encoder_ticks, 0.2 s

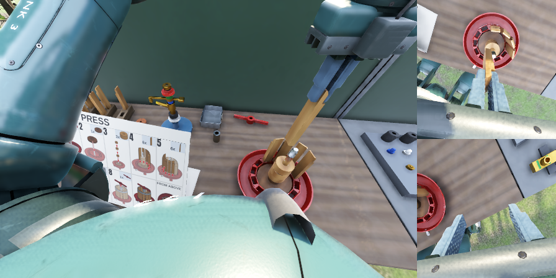R joints 136 93 -108 127 -83 102 34, 338 -391 311, 27 0 -96, 0 -100 0, 66. L joints 121 2 -90 80 -60 96 -78, 390 -68 380, 1 0 -100, 38 -93 0, 7. Torso joints 392. Base. Head 22 50. Camera 100 28 535, 59 24 -77, 37 -93 0
3600,3110,824,3489,1099,3205,2439,66,3421,2071,1024,2957,1361,3144,1156,7,392,0,0,2048,2295,2621

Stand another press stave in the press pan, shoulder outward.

3599,3111,823,3489,1098,3204,2438,66,3394,1947,1035,2831,1330,3147,1003,0,393,0,0,2048,2295,2620
